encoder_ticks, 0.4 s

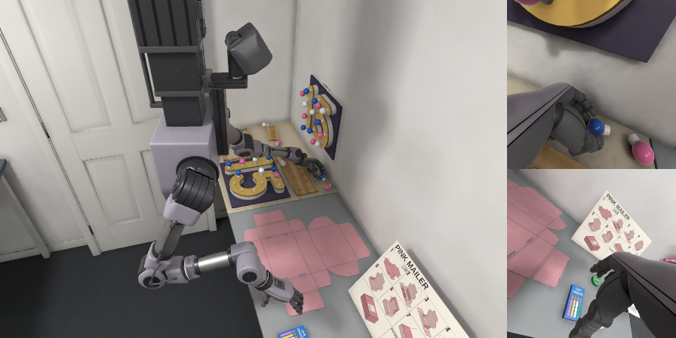R joints -33 8 138 0 -68 0, 295 -303 964, 1 -11 -99, 100 8 0, 96, tips 15 -12 123, 26 105 124, 5 106 125, -16 106 122, -40 102 103. L joints 15 30 48 66 -20 22, 552 533 825, 53 -48 -69, -61 -79 8, 35, tips 15 -21 124, 23 -72 126, 5 -72 126, -11 -40 66, -27 -37 59. Torso joints 583. Base. Camera 228 -957 2082, -2 78 -63, 100 1 -2
1675,2138,3619,2050,1272,2047,96,15,-12,123,26,105,124,5,106,125,-16,106,122,-40,102,103,2224,2388,2599,2797,1816,2293,35,15,-21,124,23,-72,126,5,-72,126,-11,-40,66,-27,-37,59,583,0,0,2048

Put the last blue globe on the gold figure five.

1675,2140,3619,2050,1272,2048,96,15,-12,123,26,105,124,5,106,125,-16,106,122,-40,102,103,2242,2379,2574,2805,1819,2270,20,15,-29,124,21,-63,126,5,-62,126,-12,-40,66,-27,-37,59,583,0,0,2048
